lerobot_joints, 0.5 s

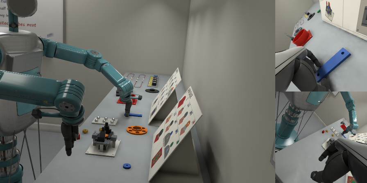R joints 96 65 -94 72 128 -87 -96, 472 -396 144, 0 0 -100, -18 98 0, 20, tips 15 22 124, 15 72 126, 7 43 74. L joints 85 36 -104 71 59 -91 135, 555 368 -3, 0 0 -100, 4 -100 0, 23, tips 16 -20 107, 17 -73 108, 6 -44 74. Torso joints 280. Base. Camera 733 -1152 533, -8 97 -24, 99 10 7
{"right_j1.pos": 95.8, "right_j2.pos": 64.8, "right_j3.pos": -94.0, "right_j4.pos": 71.8, "right_j5.pos": 128.1, "right_j6.pos": -86.8, "right_j7.pos": -96.4, "right_grip.pos": 21, "right_thumb_x.pos": 14.8, "right_thumb_y.pos": 22.2, "right_thumb_z.pos": 124.4, "right_index_x.pos": 14.8, "right_index_y.pos": 71.8, "right_index_z.pos": 125.7, "right_middle_x.pos": 6.6, "right_middle_y.pos": 43.2, "right_middle_z.pos": 73.8, "left_j1.pos": 84.9, "left_j2.pos": 35.5, "left_j3.pos": -104.4, "left_j4.pos": 70.5, "left_j5.pos": 58.9, "left_j6.pos": -90.8, "left_j7.pos": 135.2, "left_grip.pos": 24, "left_thumb_x.pos": 16.4, "left_thumb_y.pos": -20.1, "left_thumb_z.pos": 106.7, "left_index_x.pos": 16.8, "left_index_y.pos": -73.0, "left_index_z.pos": 107.9, "left_middle_x.pos": 6.3, "left_middle_y.pos": -43.5, "left_middle_z.pos": 74.0, "t1.pos": 280.0, "forward.pos": 0.0, "left.pos": 0.0, "turn_left.pos": 0.0}

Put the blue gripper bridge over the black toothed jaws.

{"right_j1.pos": 95.7, "right_j2.pos": 64.7, "right_j3.pos": -94.0, "right_j4.pos": 71.6, "right_j5.pos": 128.1, "right_j6.pos": -86.8, "right_j7.pos": -96.5, "right_grip.pos": 21, "right_thumb_x.pos": 14.7, "right_thumb_y.pos": 22.4, "right_thumb_z.pos": 124.4, "right_index_x.pos": 14.7, "right_index_y.pos": 71.6, "right_index_z.pos": 125.7, "right_middle_x.pos": 6.5, "right_middle_y.pos": 43.9, "right_middle_z.pos": 73.3, "left_j1.pos": 84.5, "left_j2.pos": 35.4, "left_j3.pos": -104.5, "left_j4.pos": 70.2, "left_j5.pos": 58.7, "left_j6.pos": -90.4, "left_j7.pos": 135.2, "left_grip.pos": 17, "left_thumb_x.pos": 17.4, "left_thumb_y.pos": -25.1, "left_thumb_z.pos": 106.7, "left_index_x.pos": 16.8, "left_index_y.pos": -67.8, "left_index_z.pos": 108.2, "left_middle_x.pos": 5.6, "left_middle_y.pos": -43.5, "left_middle_z.pos": 74.0, "t1.pos": 280.5, "forward.pos": 0.0, "left.pos": 0.2, "turn_left.pos": 0.0}
